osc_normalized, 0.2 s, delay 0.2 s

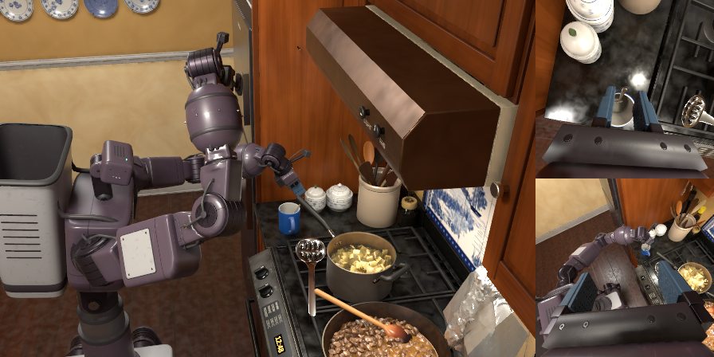R 449 -24 1609, 25 76 -61, 95 -30 1, 94. L 733 284 1081, 52 3 -85, 9 -100 2, 30. Camera 350 -1418 2139, 14 85 -50, 99 -16 -1

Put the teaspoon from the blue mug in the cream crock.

[0.000, 0.000, 0.000, 0.000, 0.000, 0.000, -1.00, 0.032, 0.005, -0.056, 0.000, 0.000, 0.000, 0.36]
